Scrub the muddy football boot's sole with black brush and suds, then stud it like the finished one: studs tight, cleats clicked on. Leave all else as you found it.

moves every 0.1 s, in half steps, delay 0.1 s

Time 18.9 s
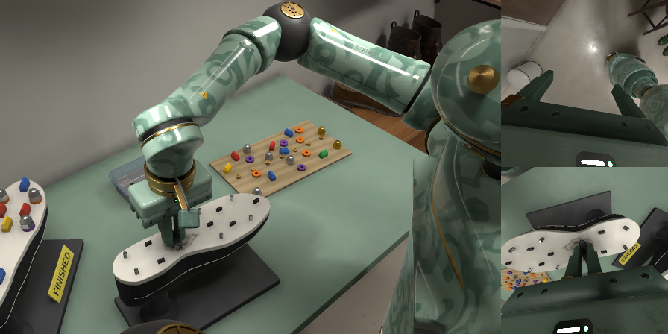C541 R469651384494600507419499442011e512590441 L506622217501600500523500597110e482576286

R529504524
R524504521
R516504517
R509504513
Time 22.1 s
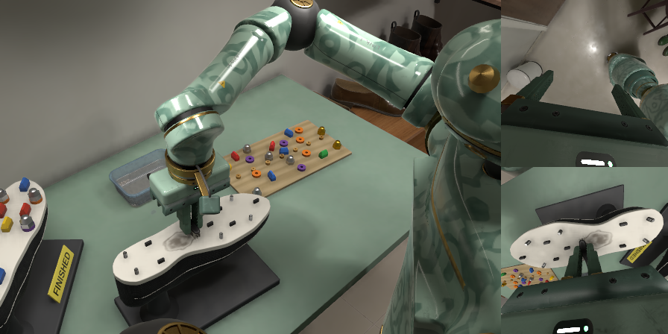C541 R473651389495600507419500442011e514589445 L506622218501600500523500597110e482576286

R470504480
R470502480
R474502479
R480504480
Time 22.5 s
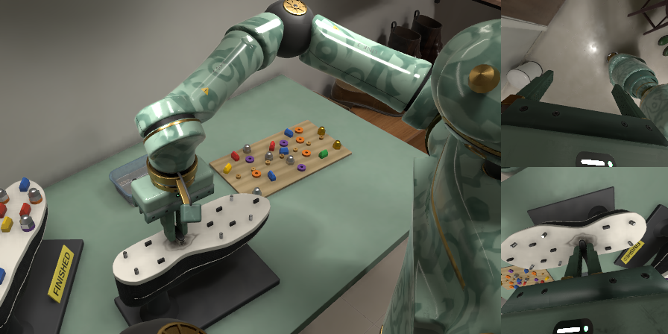C541 R466651385495600507419500442011e511590438 L506622217501600500523500597110e482576286

R488504484
R496504491
R505502497
R515504504
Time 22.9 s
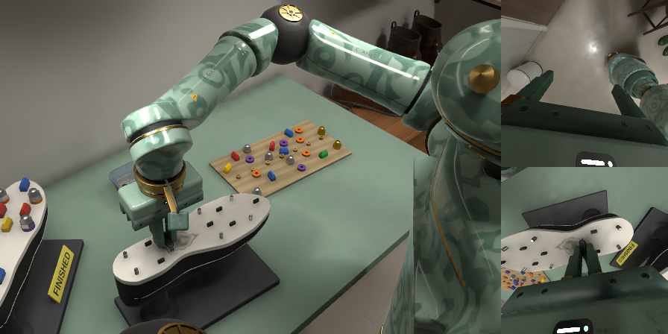C541 R464651382495600507419500442011e510590436 L506622217501600500523500597110e482576286

R524504510
R530504518
R533504523
R533504525
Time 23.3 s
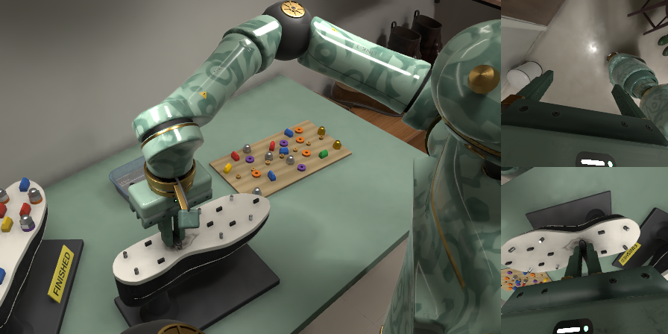C541 R469651384494600507419499442011e512589441 L506622217501600500523500597110e482576286

R529504524
R524502521
R516502519
R505504512
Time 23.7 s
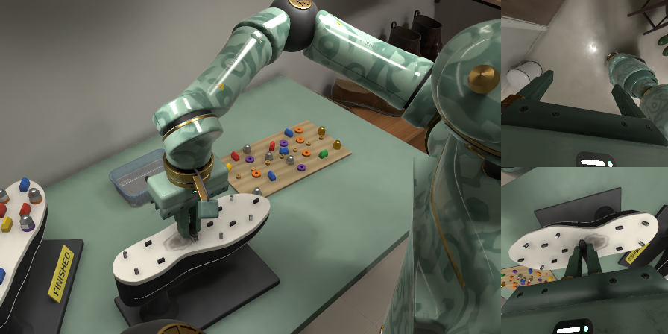C541 R474651389494600507419499442011e515589446 L506622217501600500523500597110e482576286

R497504505
R486502496
R478502490
R473504485
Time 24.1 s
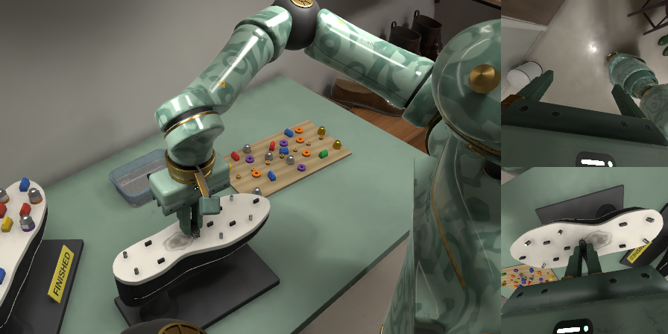C541 R473651389495600507419500442011e514589445 L506622218501600500523500597110e482576286

R472504480
R471504478
R473502476
R480504480
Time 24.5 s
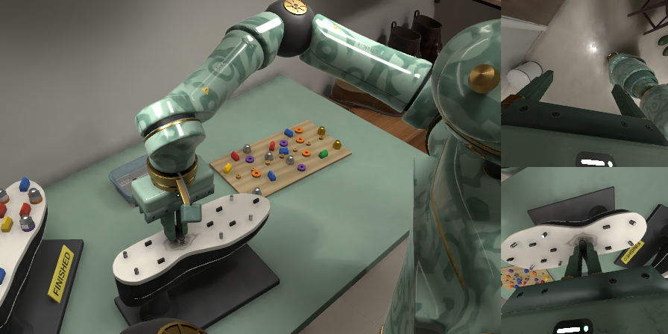C541 R467651385495600507419500442011e511589438 L506622217501600500523500597110e482576286

R488504484
R496504491
R505502497
R515504504
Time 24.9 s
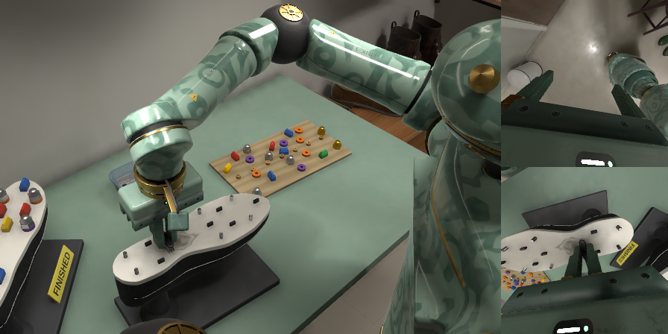C541 R464651382495600507419500442011e510589436 L506622217501600500523500597110e482576286

R524504510
R530504518
R533502523
R531504525
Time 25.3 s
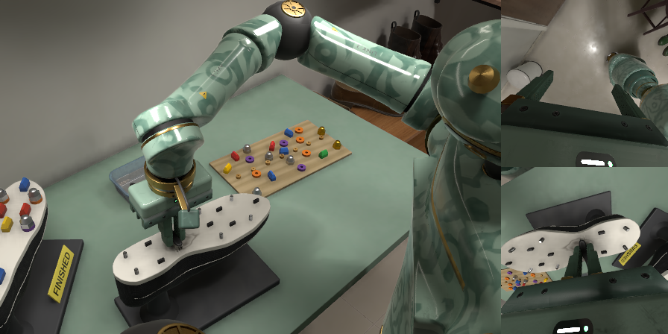C541 R469651384494600507419499442011e512589441 L506622217501600500523500597110e482576286

R529504524
R524502521
R516502519
R509502513
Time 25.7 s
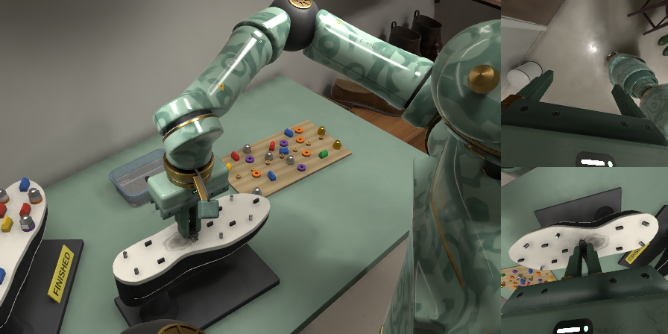C541 R474651389494600507419499442011e515588446 L506622217501600500523500597110e482576286

hold
hold
hold
R500504500
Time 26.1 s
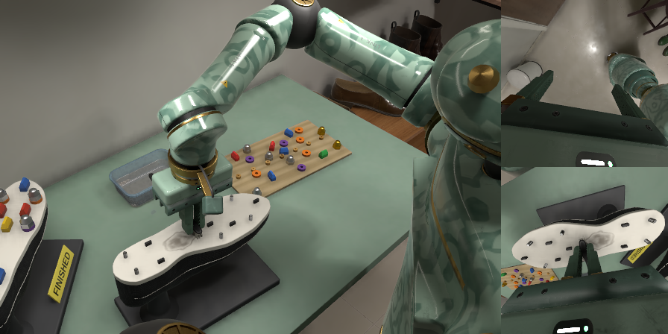C541 R475651390495600507419500442011e515588447 L506622217501600500523500597110e482576286

R494504500
R486504496
R478504490
R473504483
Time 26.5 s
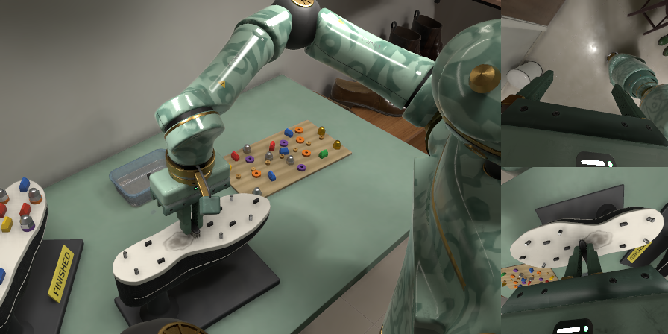C541 R473651389495600507419500442011e514589445 L506622218501600500523500597110e482576286

R470504480
R471504478
R473504476
R478504480
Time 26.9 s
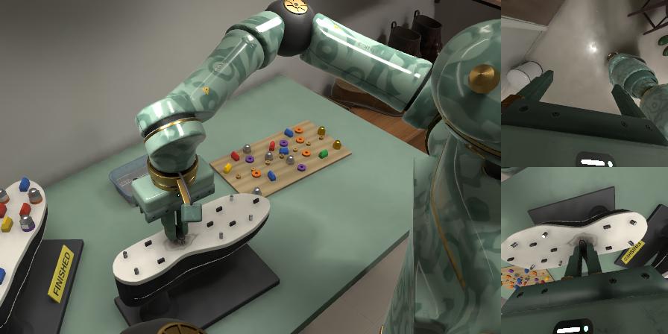C541 R467651385495600507419500442011e511589438 L506622217501600500523500597110e482576286

R486504484
R496502491
R505502497
R514504504
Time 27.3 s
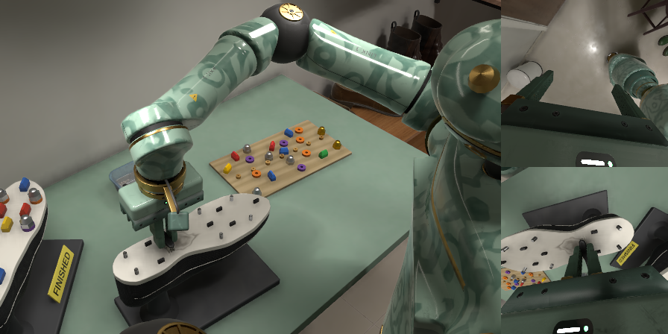C541 R464651382495600507419500442011e510589436 L506622217501600500523500597110e482576286

R524504510
R530502518
R531502523
R531504525
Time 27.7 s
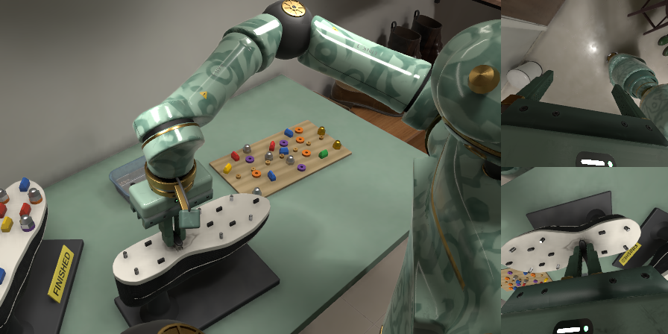C541 R469651384494600507419499442011e512589441 L506622217501600500523500597110e482576286

R529504524
R524504521
R516502519
R505502512
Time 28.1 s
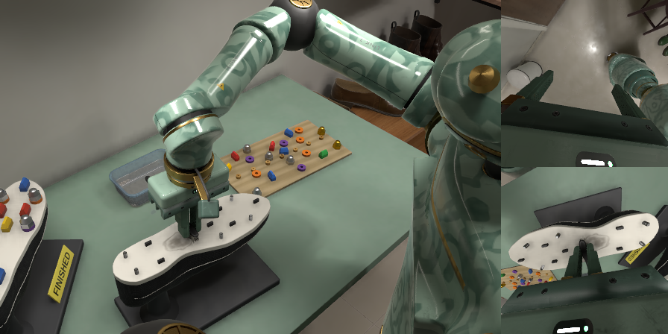C541 R474651389494600507419499442011e515588446 L506622217501600500523500597110e482576286

R497502505
R486504496
R478504490
R473504483
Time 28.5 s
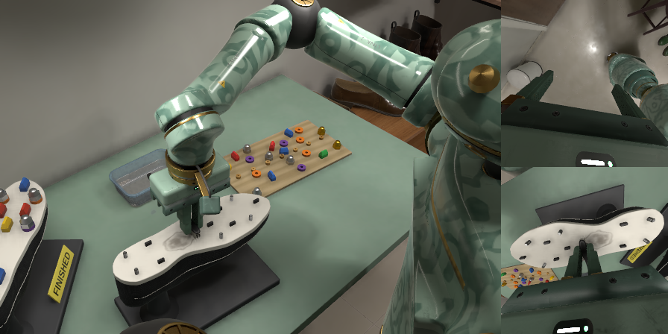C541 R473651389495600507419500442011e514588445 L506622217501600500523500597110e482576286

R471502478
R471502478
R473504478
R478504480
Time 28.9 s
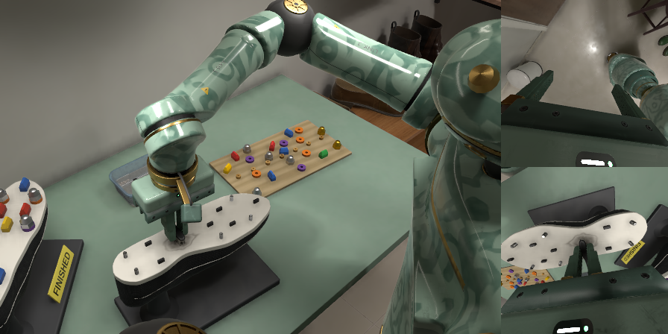C541 R467651385495600507419500442011e511589438 L506622217501600500523500597110e482576286

R486504484
R495502488
R505504495
R515502504
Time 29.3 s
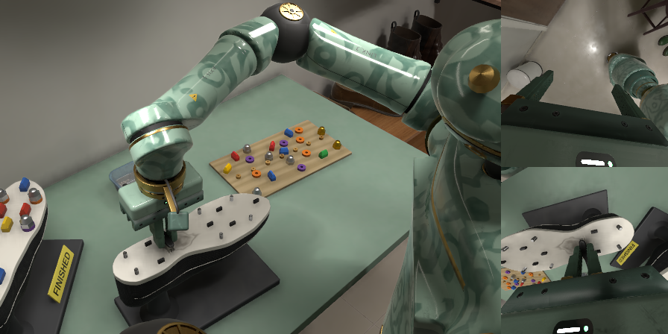C541 R464651382495600507419500442011e510589436 L506622217501600500523500597110e482576286

R524502512
R528502518
R532504521
R531504523
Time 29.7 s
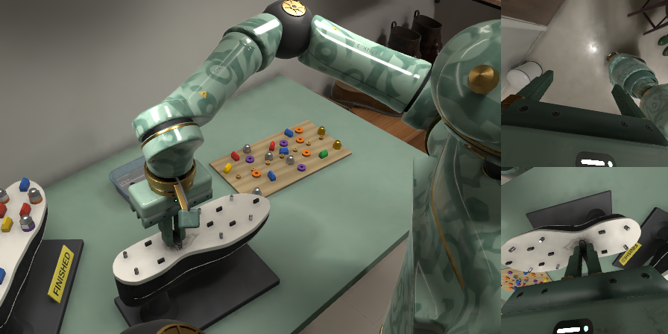C541 R469651384494600507419499442011e512588441 L506622217501600500523500597110e482576286

R529504524
R523502523
R516504519
R505502512
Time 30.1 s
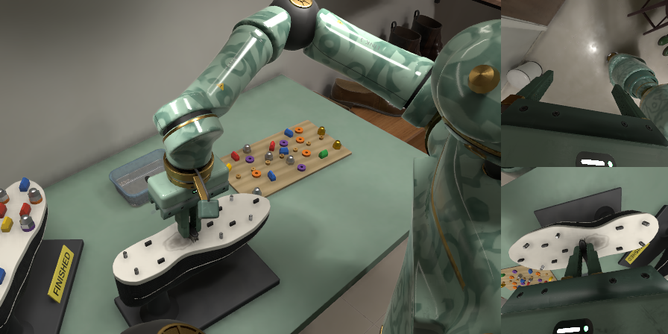C541 R474651389494600507419499442011e515588446 L506622217501600500523500597110e482576286

R497502505
R486502496
R478504490
R473502485
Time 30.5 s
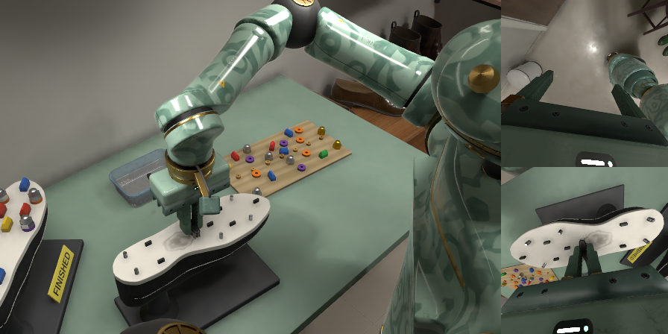C541 R473651389495600507419500442011e514588445 L506622218501600500523500597110e482576286

R470502480
R471502476
R473502476
R478504480
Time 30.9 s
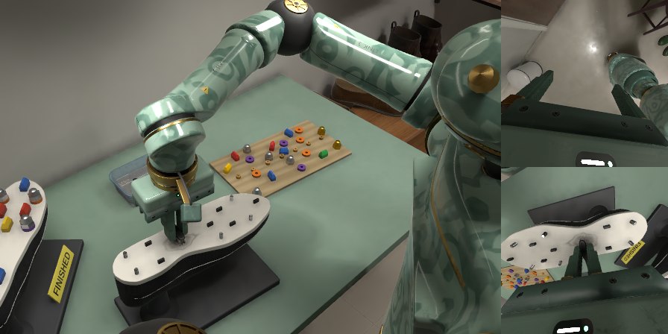C541 R467651385495600507419500442011e511589438 L506622217501600500523500597110e482576286

R486504484
R494504490
R497504495
hold
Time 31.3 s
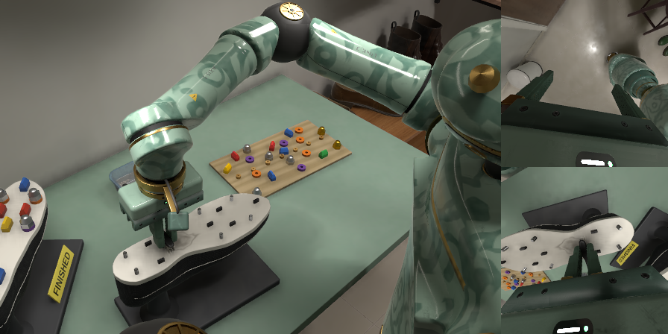C541 R464651382495600507419500442011e510589436 L506622217501600500523500597110e482576286

hold
hold
R502502499
R508502500
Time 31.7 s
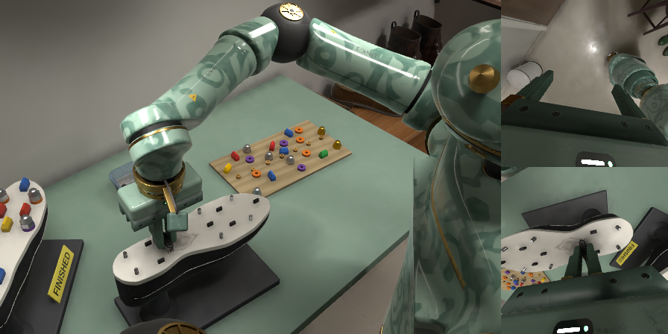C541 R464651382495600507419500442011e510589435 L506622217501600500523500597110e482576286

R515502504
R524502510
R528502518
R531502523
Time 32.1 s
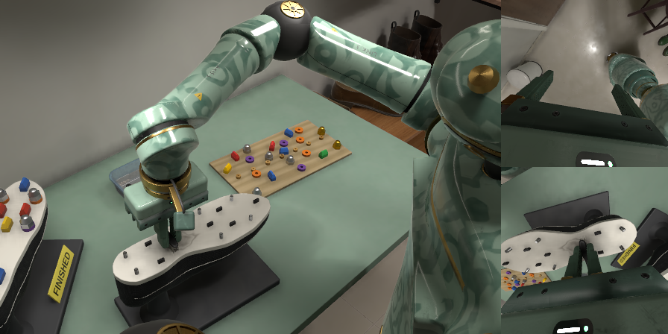C541 R467651383494600507419499442011e511588439 L506622217501600500523500597110e482576286

R533502525
R529504524
R524504521
R516502517
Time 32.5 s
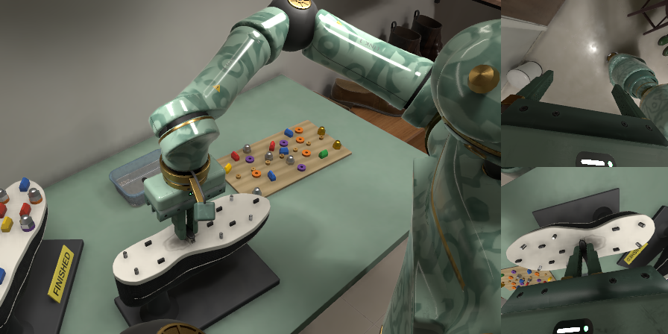C541 R473651388494600507419499442011e514588445 L506622217501600500523500597110e482576286

R505504512
R495504505
R486502496
R478502490
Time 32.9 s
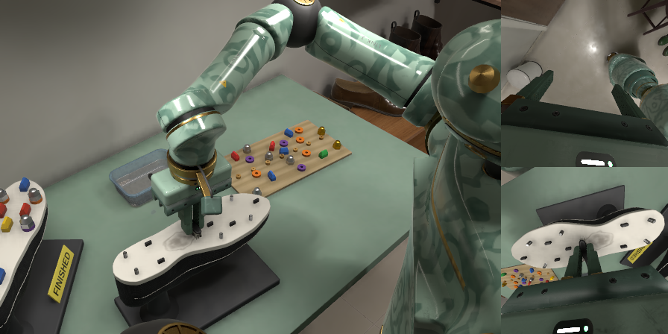C541 R474651389495600507419500442011e515588446 L506622217501600500523500597110e482576286

R471502484
R468502479
R471504476
R473504476
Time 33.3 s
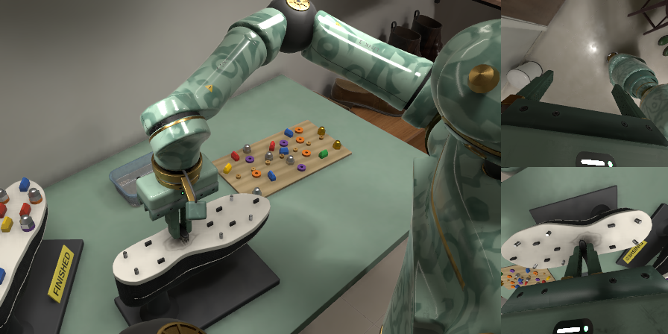C541 R468651386495600507419500442011e512588440 L506622217501600500523500597110e482576286

R478504480
R486504484
R497504489
R505502495
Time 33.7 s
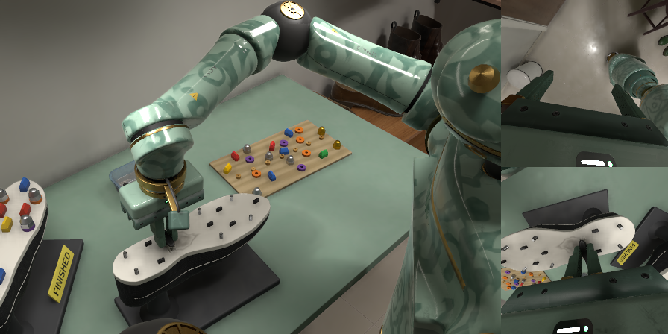C541 R464651382495600507419500442011e510589436 L506622217501600500523500597110e482576286

R515502504
R524504510
R530504518
R531504523
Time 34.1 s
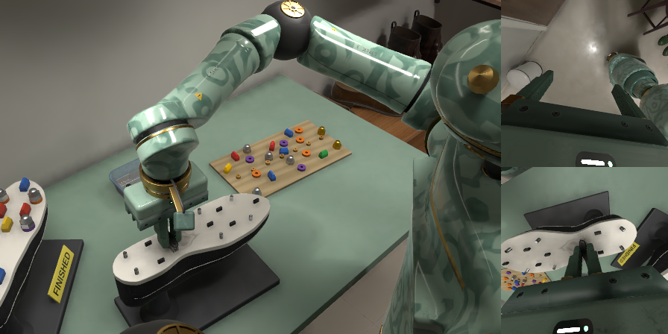C541 R467651383494600507419499442011e511588439 L506622217501600500523500597110e482576286

R531502525
R529504524
R524502521
R516502517
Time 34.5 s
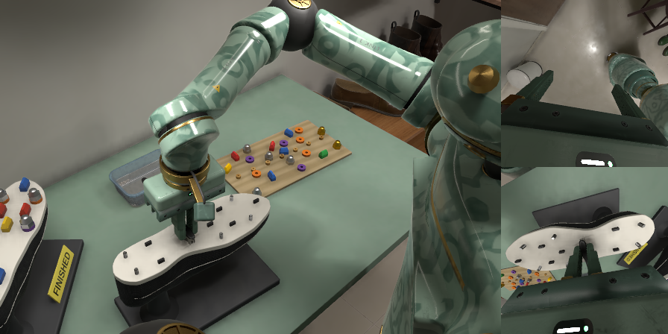C541 R473651388494600507419499442011e514588445 L506622217501600500523500597110e482576286

R505502512
R497502505
R486502496
R478502490
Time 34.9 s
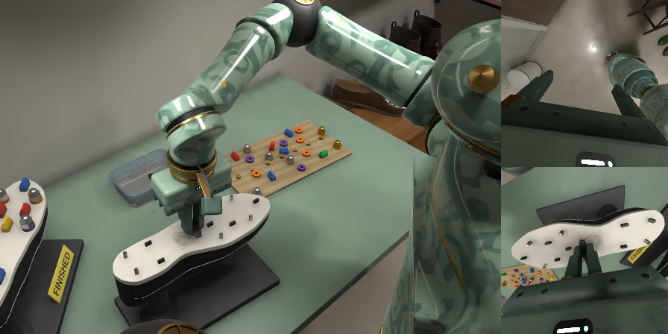C541 R474651389495600507419500442011e515587445 L506622217501600500523500597110e482576286

R471502484
R468502479
R471502476
R473502476
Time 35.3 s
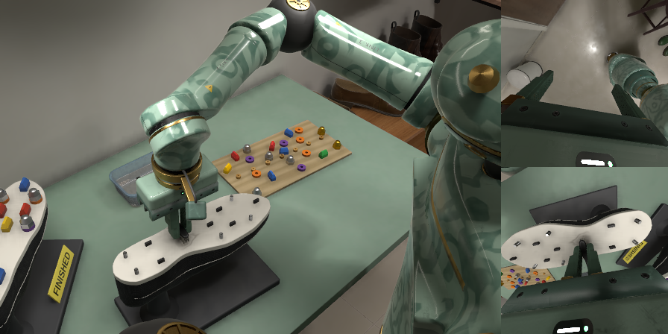C541 R468651386495600507419500442011e512588440 L506622217501600500523500597110e482576286

R478504480
R488504484
R496504491
R505504497
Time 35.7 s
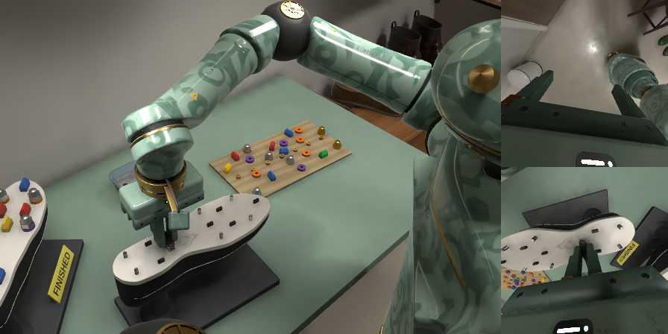C541 R464651382495600507419500442011e510588436 L506622217501600500523500597110e482576286

R515504504
R524502510
R530504518
R531502523
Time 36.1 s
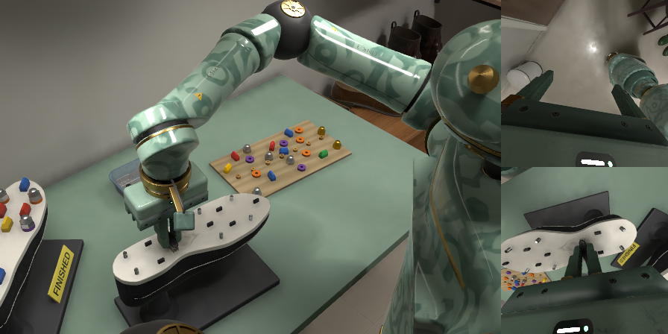C541 R467651383494600507419499442011e511588439 L506622217501600500523500597110e482576286

R533502523
R529502522
R524502521
R516502519
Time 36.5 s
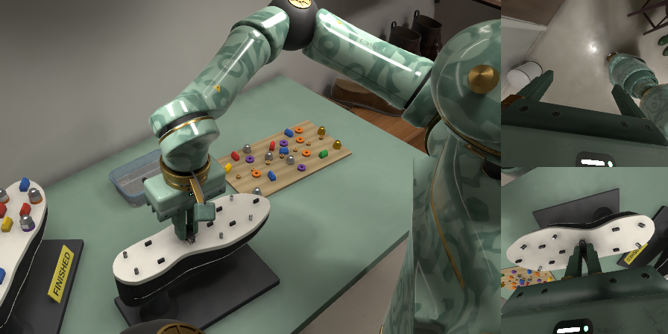C541 R473651388494600507419499442011e514587445 L506622217501600500523500597110e482576286

R509502513
hold
hold
hold
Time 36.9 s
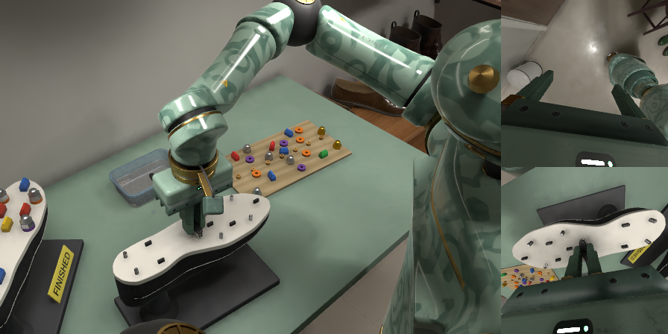C541 R475651390495600507419500442011e515587447 L506622217501600500523500597110e482576286

R498502499
R492502498
R485502496
R478502490
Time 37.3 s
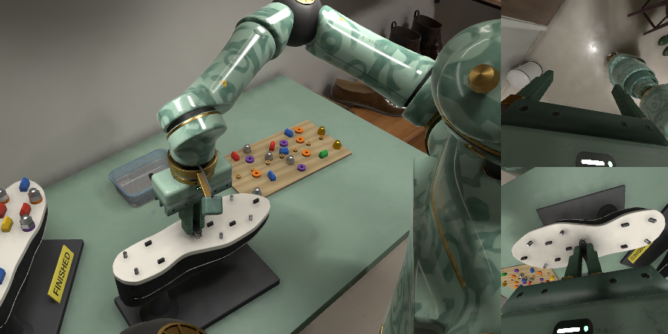C541 R474651389495600507419500442011e515587445 L506622217501600500523500597110e482576286

R471502484
R469504477
R471502476
R473502476
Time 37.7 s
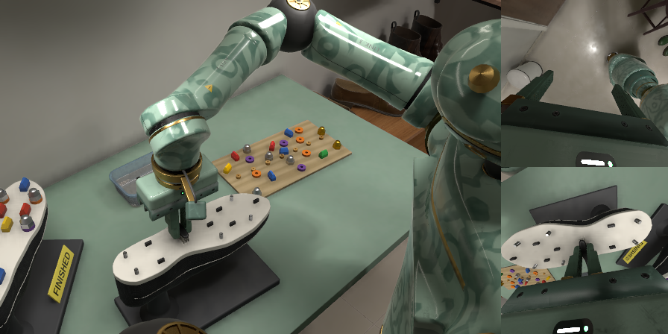C541 R468651386495600507419500442011e512588439 L506622217501600500523500597110e482576286

R478504480
R488504484
R494504490
hold
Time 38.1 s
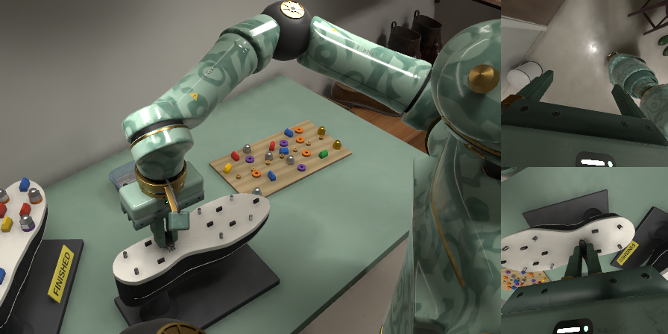C541 R464651382495600507419500442011e510588435 L506622217501600500523500597110e482576286

hold
hold
R500486500
R501468504
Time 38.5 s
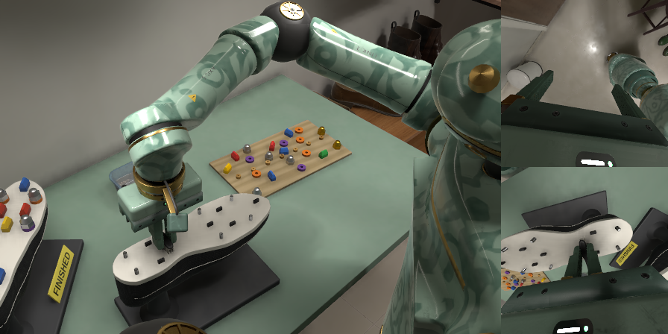C541 R464651382495600507419500442011e510588435 L506622217501600500523500597110e482576286

R507448522500504500500
R517442548500510500500
R527462577498516499500
R534488598499522498500
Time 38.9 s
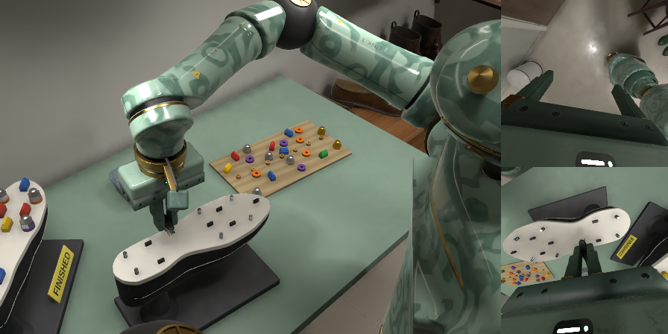C541 R466641389495600507416499446011e515582443 L506622217501600500523500597110e482576286

R536504609499524498500
R536508609501524498500
R538514607501524498500
R538520607501524498500
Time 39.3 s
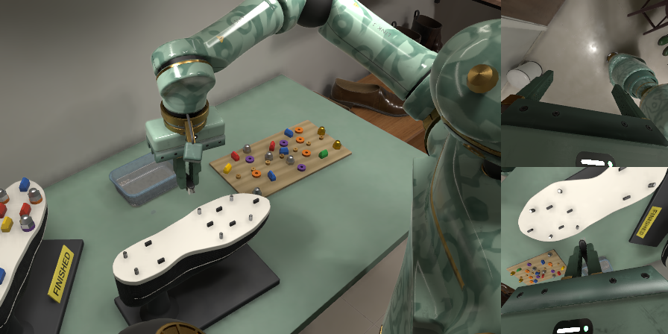C541 R474642411497600506408499461011e527583461 L506622217501600500523500597110e482576286

R536526607499524498500
R534528606498524499500
R534530606500524500500
R535530604500524500500
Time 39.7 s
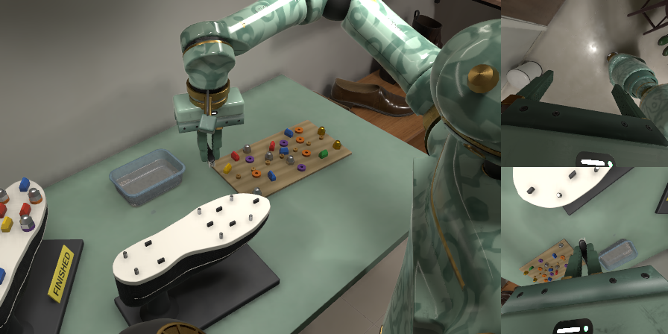C541 R481648433498600505403499477011e542589475 L506622218501600500523500597110e482576286

R535528604501524498500
R535528604501524498500
R535528604500524500500
R535530604500524500500
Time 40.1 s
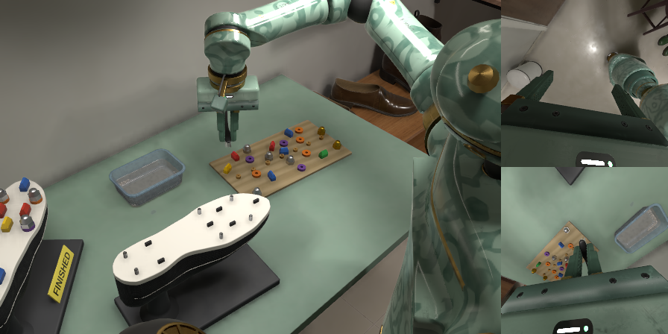C541 R489654455500600504400500495011e556595483 L506622218501600500523500597110e482576286

R534530606498522499500
R534528606498522499500
R535528604500524500500
R535528602500524500500
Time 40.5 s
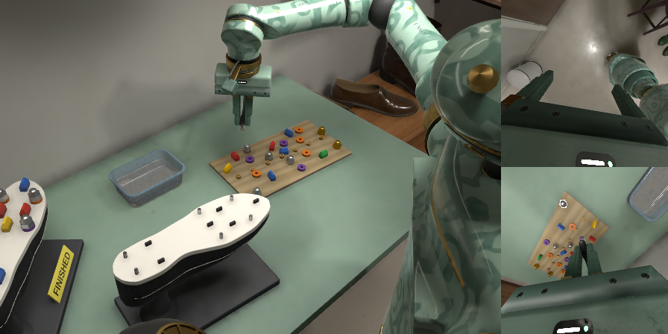C541 R497661477501600502401500512011e568600487 L506622218501600500523500597110e482576286

R533528604499524502500
R533528604499524502500
R535530604500524500500
R535530604500524500500
